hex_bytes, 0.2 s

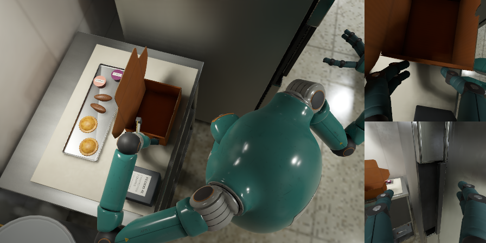R 574 898 674, -77 7 63, 63 0 77, 126, tips 0 -75 146, 12 74 147, -12 74 147. L -140 1100 392, 7 91 40, 99 -1 -15, 63, tips 0 40 145, 12 -39 146, -12 -39 146. Base. Camera 1186, 1 92 39, 100 -1 0

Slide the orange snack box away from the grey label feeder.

8008008008008008000008008008008008008008008008009A78638B88008008007ED800800800800800800800800800800800800
